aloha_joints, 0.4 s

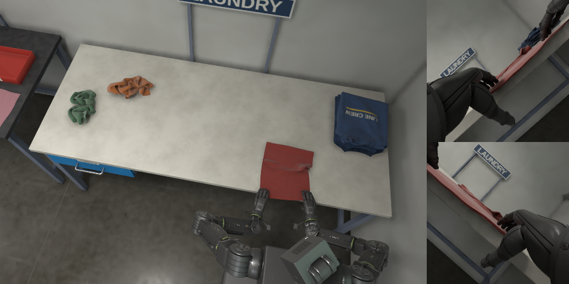R joints 39 38 -99 94 -54 -63 120, 498 -111 783, 66 11 -74, 73 13 67, 76, tips 12 -4 105, 18 84 105, 3 84 105, -11 83 102, -23 80 89. L joints 36 38 -99 98 -55 -67 117, 468 94 783, 66 -12 -74, -73 13 -67, 76, tips 13 5 105, 18 -84 105, 3 -84 105, -11 -83 102, -23 -83 88. Torso joints 765. Base. Camera -99 302 2467, 45 6 -89, 18 -98 2
[0.634, 0.658, -1.734, 1.707, -0.966, -1.163, 2.048, 0.94, 0.013, 0.005, 0.105, 0.018, -0.084, 0.105, 0.003, -0.084, 0.105, -0.011, -0.083, 0.102, -0.023, -0.083, 0.088, 0.683, 0.669, -1.723, 1.643, -0.935, -1.092, 2.097, 0.94, 0.012, -0.004, 0.105, 0.018, 0.084, 0.105, 0.003, 0.084, 0.105, -0.011, 0.083, 0.102, -0.023, 0.080, 0.089, 0.765, 0.000, 0.000, 0.000]

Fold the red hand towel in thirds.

[0.589, 0.611, -1.739, 1.590, -1.150, -1.226, 2.179, 0.87, 0.013, 0.000, 0.105, 0.018, -0.080, 0.106, 0.003, -0.082, 0.105, -0.011, -0.080, 0.102, -0.023, -0.081, 0.089, 0.625, 0.622, -1.733, 1.544, -1.131, -1.184, 2.220, 0.84, 0.012, -0.001, 0.105, 0.018, 0.080, 0.106, 0.003, 0.082, 0.105, -0.011, 0.080, 0.102, -0.024, 0.080, 0.090, 0.765, 0.000, 0.000, 0.000]
